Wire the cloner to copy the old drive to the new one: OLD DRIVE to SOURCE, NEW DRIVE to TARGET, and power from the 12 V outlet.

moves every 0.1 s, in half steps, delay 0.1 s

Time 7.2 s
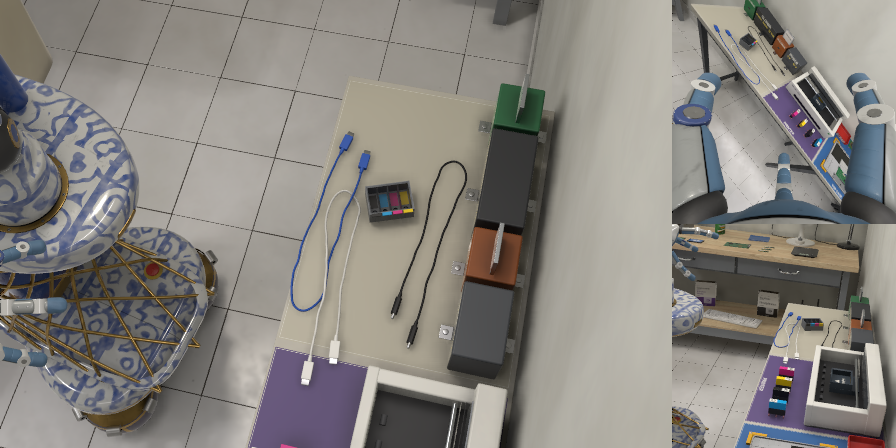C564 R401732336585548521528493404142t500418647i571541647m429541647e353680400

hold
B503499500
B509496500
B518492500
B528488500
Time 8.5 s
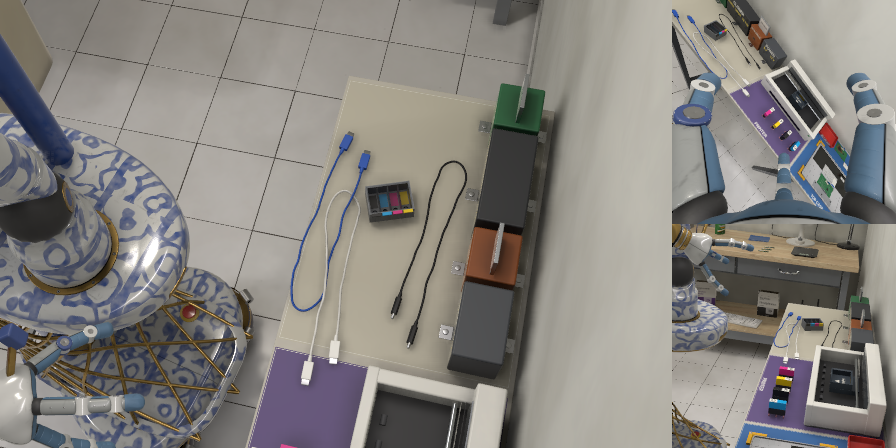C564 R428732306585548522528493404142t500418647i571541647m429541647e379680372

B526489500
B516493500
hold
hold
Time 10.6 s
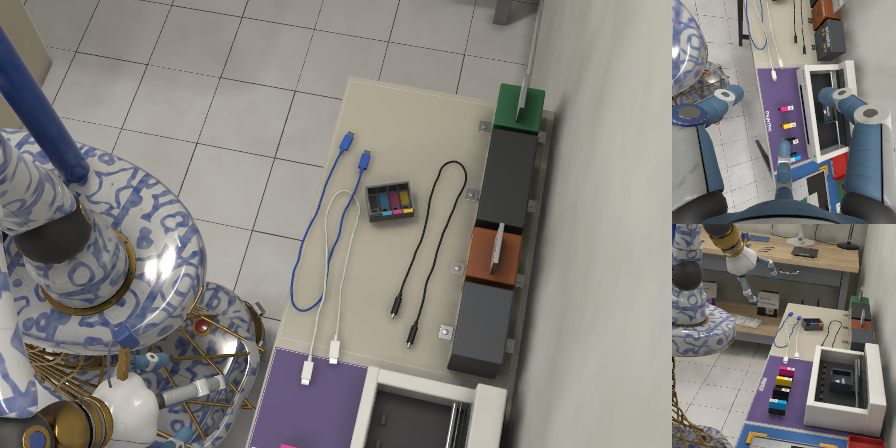C564 R446748312546579539570495428088t500443647i543525647m457525647e392680362

R527530525486468518500t500508500i490494500m510494500
R527528525486468518500t500509500i489494500m511494500
R525528525486468518500t500512500i489494500m511494500
R525528525486468516500t500512499i489493499m511493499
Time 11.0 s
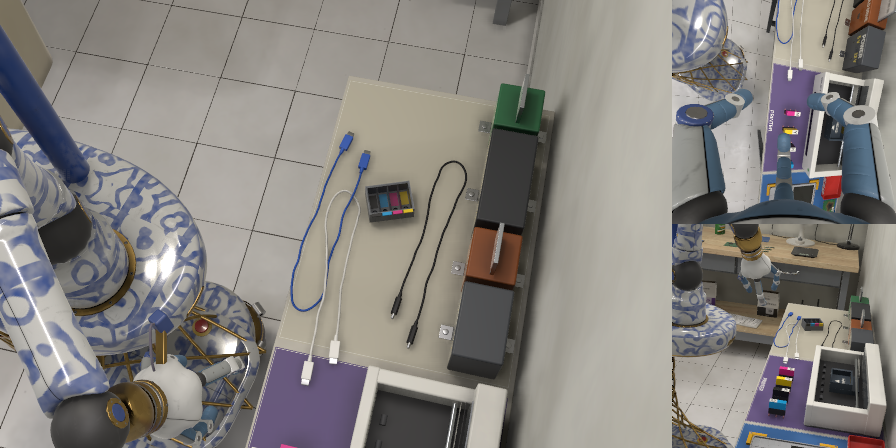C564 R451754317526589539585498447064t500453647i531518647m469518647e396681361

R525528525484466516500t500513499i495497499m505497499
R525528525484466514500t500513500i495497500m505497500
R525528527484466514500t500512500i496498500m504498500
R525528525486468514500t500502500i495497499m505497499
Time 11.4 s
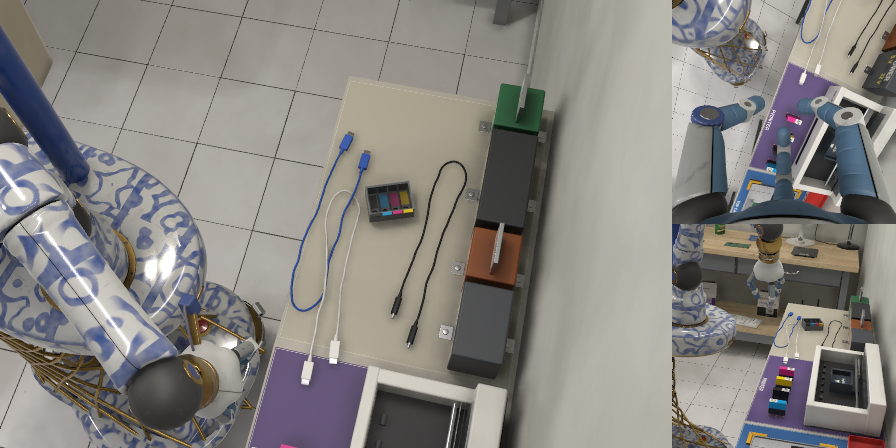C564 R455761322506594532595504469039t500469646i522513646m478513646e400681361

R525528527486466514500t500514494i479488489m521488489
R525528525484466514500t500504500i499500500m501500500
R523528525484466514500t500513495i487493493m513493493
R523528527484466512500t500495503i510506505m490506505
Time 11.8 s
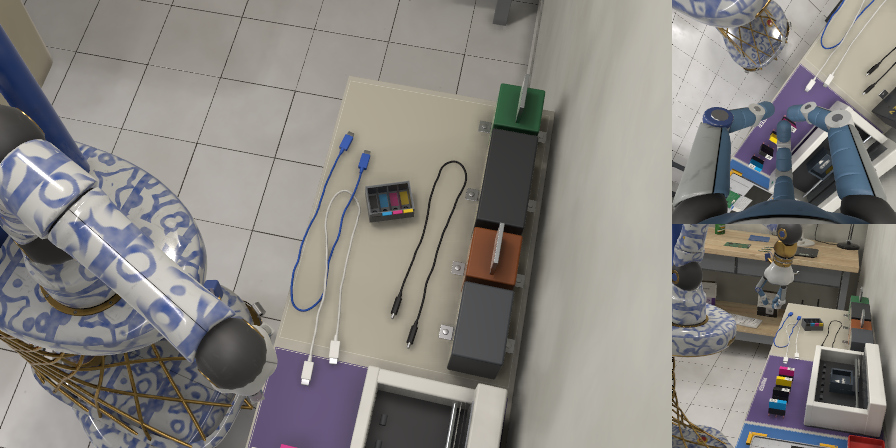C564 R460767327490597522599512491011t500481644i509505642m491505642e405682360

R523528527484466512500t500497502
R523528525484466512500
R525528525486464512500
R523528527487464510500
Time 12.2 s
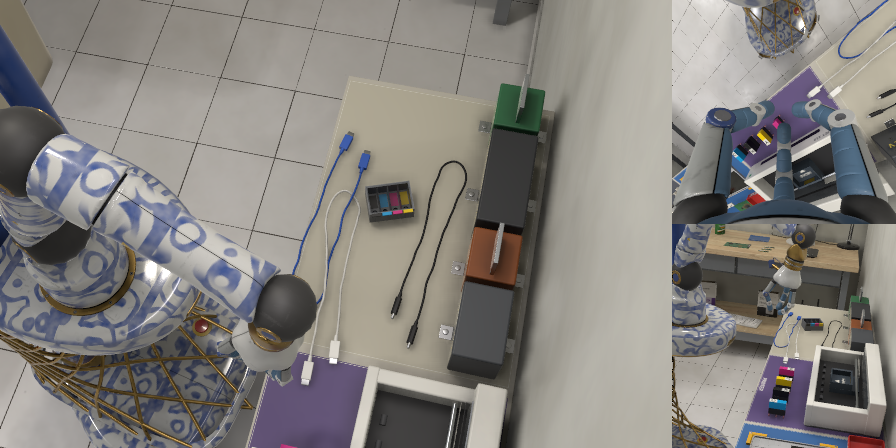C564 R465773332477597506597522514026t500478646i517510646m483510646e410684361

R523528527485464510500
R521528525485464510500
R523528527487464510500
R521530527487464510500
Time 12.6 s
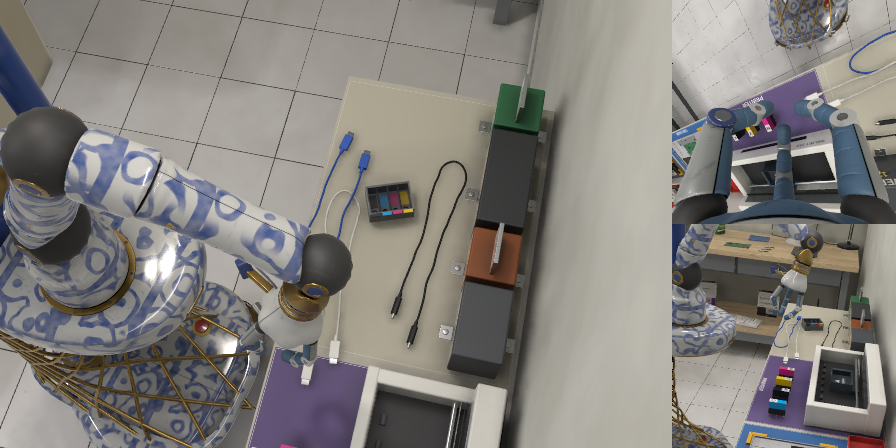C564 R469779337470595489588532535028t500478647i519511646m481511646e417686362

R521530527487464510500
R523530527485464510500
R523528525485464508500
R521528527487464508500
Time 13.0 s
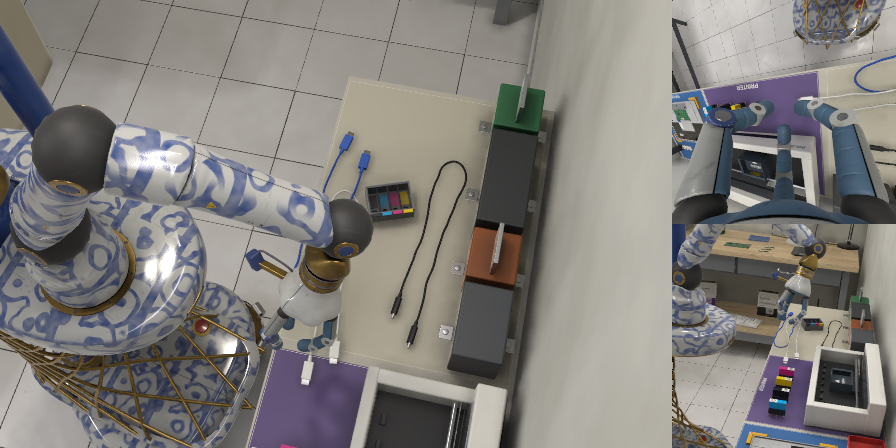C564 R474785342467590472573543553028t500478647i519511647m481511647e424689364

R519528526487464508500
R521530527487464508500
R521530527487464508500
R521530527489464509500
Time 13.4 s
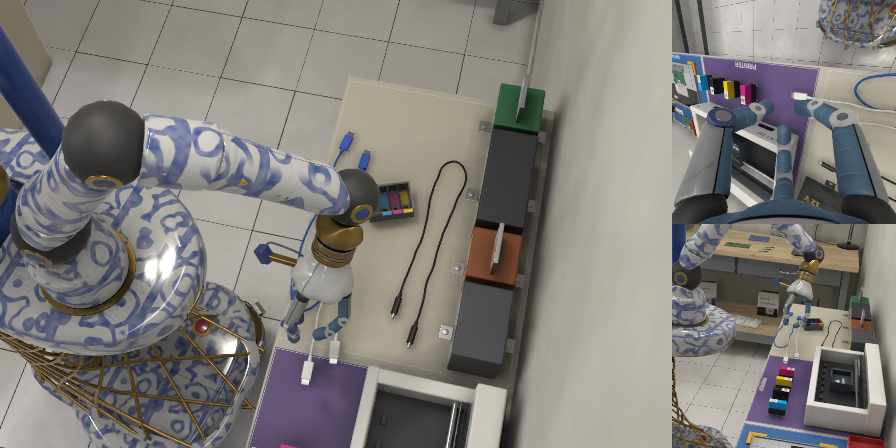C564 R478791347471585455555553565028t500478647i519511647m481511647e430692367

R521530527489464509500
R523532527489464509500
R523532527489464509500
R521530527489464509500
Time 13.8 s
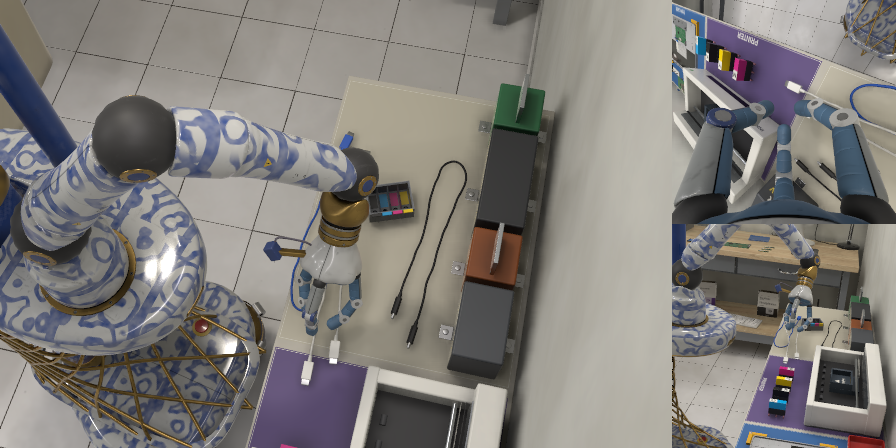C564 R483797352479579442533562571028t500478647i519511647m481511647e437696372

R517526524491466507500
R516522520493472505500
R512518516494480503500
R507512509496488503500
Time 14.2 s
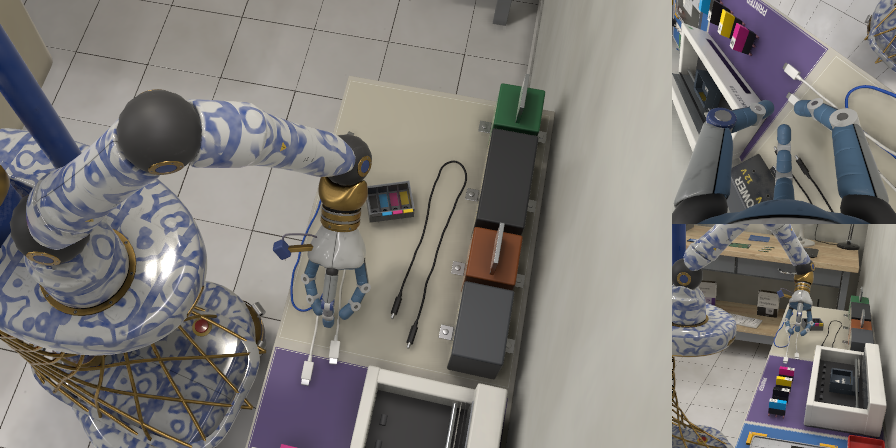C564 R487803357490573433513568572028t500478647i519511647m481511647e442699376

R503506504498494502500
hold
R500500500500498500500
hold
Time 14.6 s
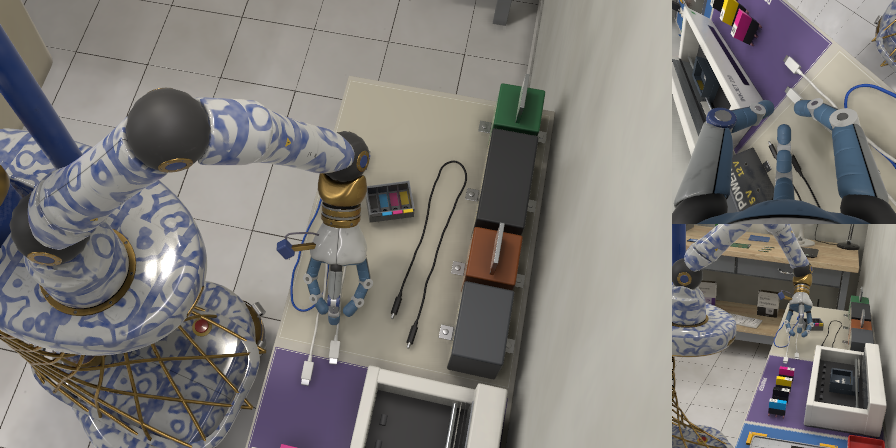C564 R489804358493572431507570571028t500478647i519511647m481511647e443701377

hold
hold
R499508494
R500518486e510508487
R499530476
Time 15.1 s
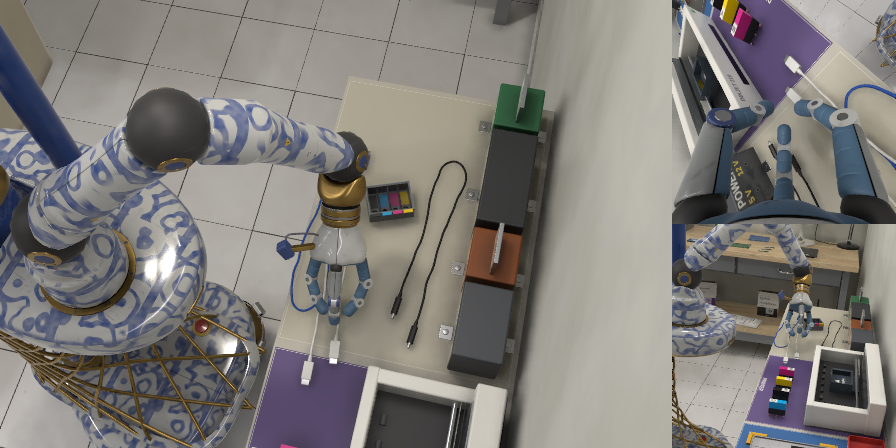C564 R489805358493572431507570571028t500478647i519511647m481511647e444701377

R500540468
R498546466
R498546468502502500500
R499540476
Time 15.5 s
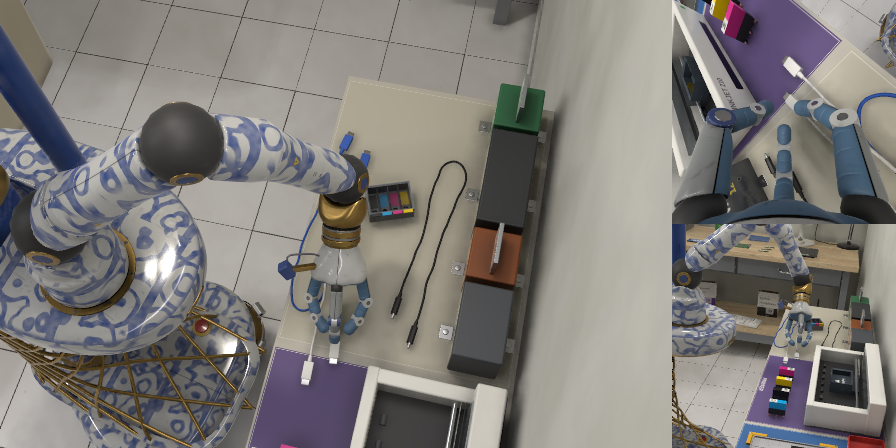C564 R489813352493572431507570571028t500478647i519511647m481511647e447705374

R498534482500500498500
R499524488
R499512494t500503500i498499500m502499500
R499508496t500508500i493497501m506497501
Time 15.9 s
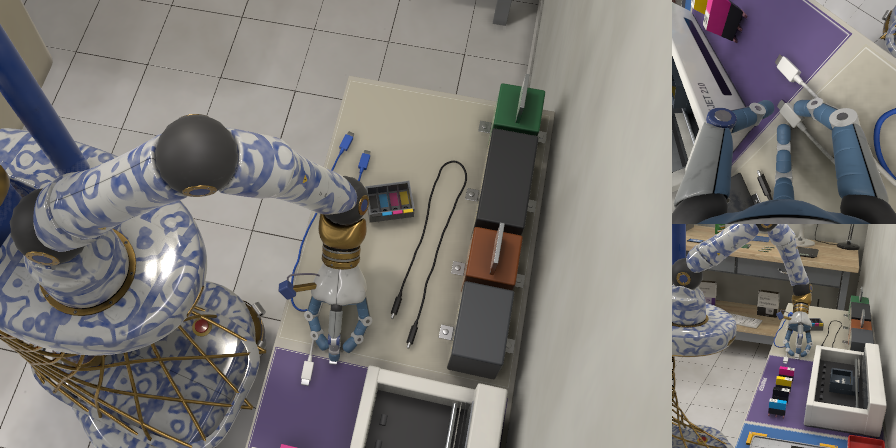C564 R488820348493572431508569571027t500478647i519510646m482510646e451708373

R498510498t500502499i498501500m501501500
R500508498t500506497i492498497m508498497
R500506498t500510495i486495493m514495493
R500506498t500514494i482493491m518493491
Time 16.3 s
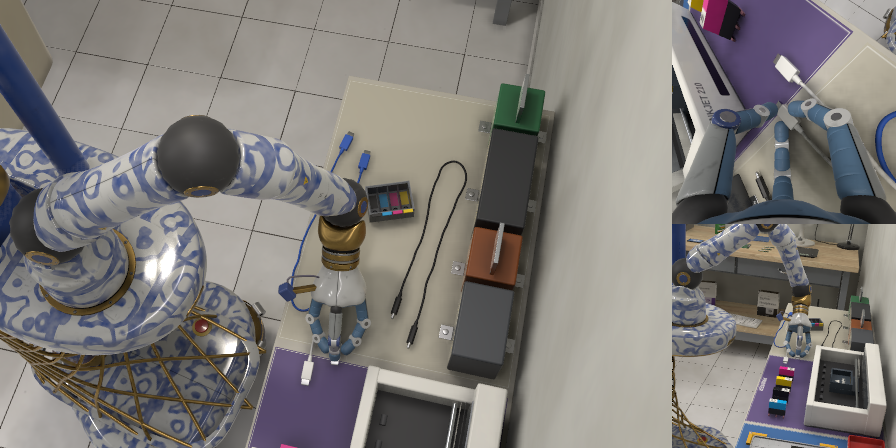C564 R488821348493572431508569572017t500483645i515505645m485505645e451709373

Ri483494491
R498502500
R498502500t500502499
hold
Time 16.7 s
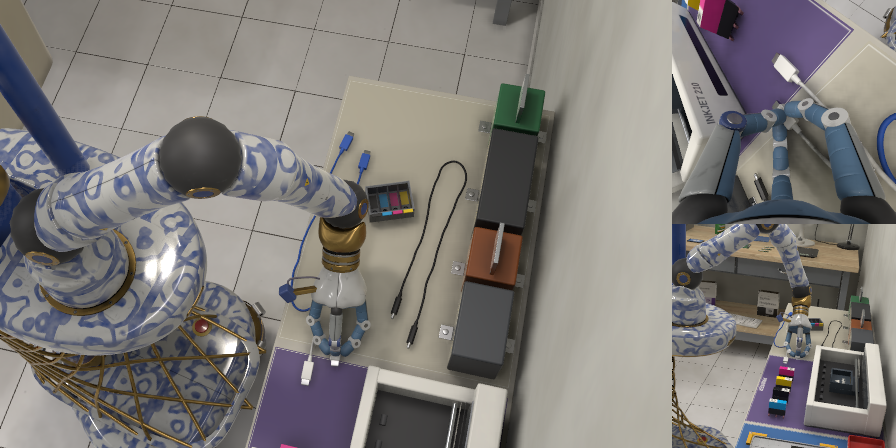C564 R488822347493572431508569572006t500494641i513502644m487501644e452709373

hold
R500500500
R500498500
R500492500m517498492
R500484500
R501462506500498500500
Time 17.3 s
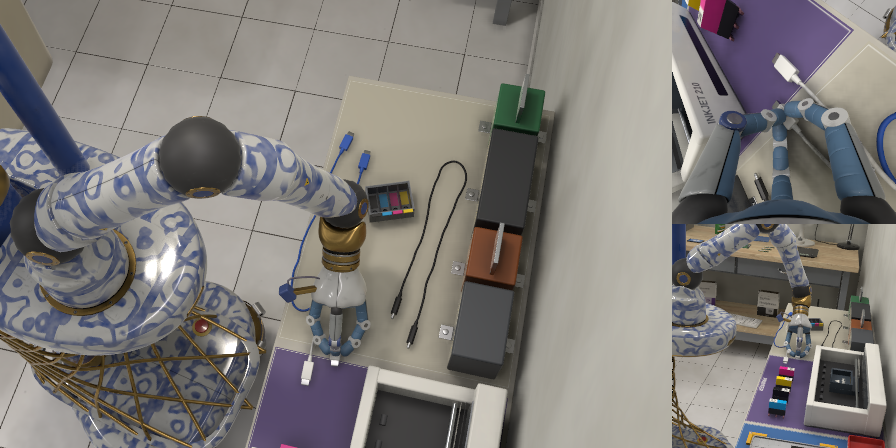C564 R488821347493572431508569572006t500494641i513502644m487501644e451709373

R504442515500496500500i483497492
R510424531500484500500
R516414548500474502500
R520416565500466500500
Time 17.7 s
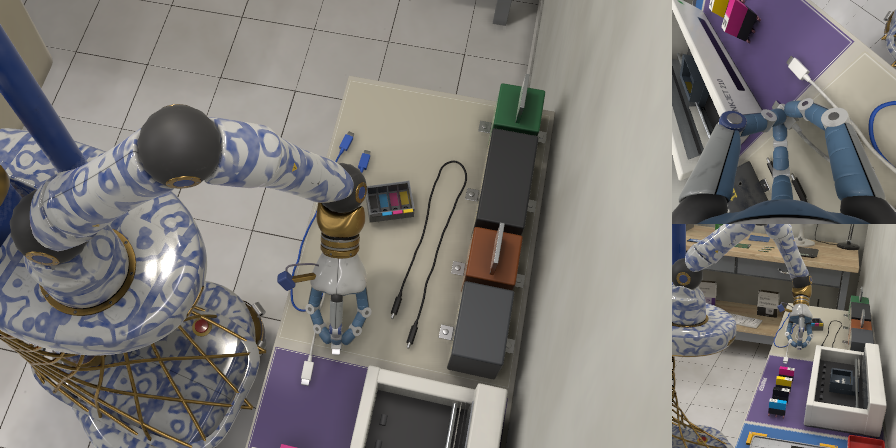C564 R489810351497572431504569572006t500494641i513502644m487502644e445702374

R523424575500462500500m517497491
R528436584500460500500i483498491
R531444588500460500500
R533454593500460500500
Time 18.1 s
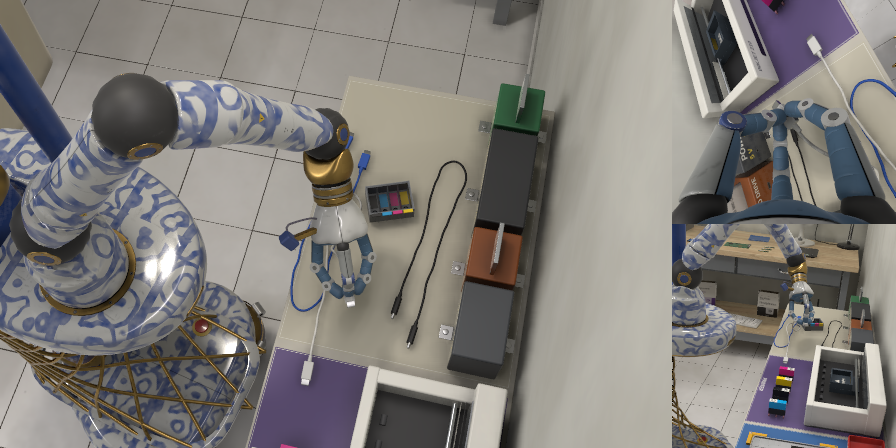C564 R495794366515572432485569571006t500494641i513502644m487502644e435694379

R535462595500460500500
R538470597500460500500
R540474598500460500500
R542482598500460500500
